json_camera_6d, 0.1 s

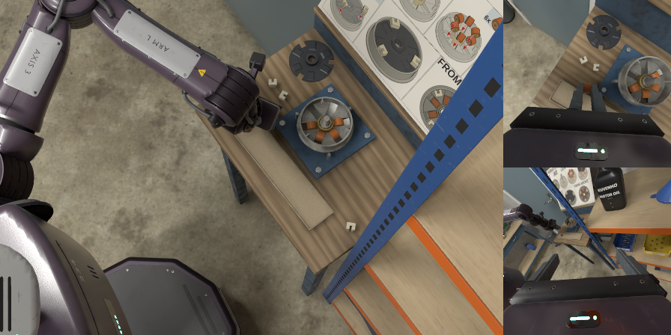R 149 429 886, 16 -68 72, 83 49 27, 110. L 19 -125 1302, 24 -14 96, 89 43 -16, 14. Base. Camera 1291, -4 -28 -96
{"right": {"position": [0.149, 0.429, 0.886], "rotation": [0.532, -0.552, -0.642, 0.831, 0.487, 0.270], "gripper": 0.110}, "left": {"position": [0.019, -0.125, 1.302], "rotation": [0.390, -0.893, -0.226, 0.888, 0.429, -0.165], "gripper": 0.014}, "base": [0.000, 0.000, 0.000]}

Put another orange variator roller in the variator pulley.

{"right": {"position": [0.150, 0.429, 0.886], "rotation": [0.532, -0.553, -0.641, 0.831, 0.486, 0.271], "gripper": 0.110}, "left": {"position": [0.066, -0.126, 1.287], "rotation": [0.388, -0.907, -0.163, 0.896, 0.413, -0.165], "gripper": 0.006}, "base": [0.000, 0.000, 0.000]}
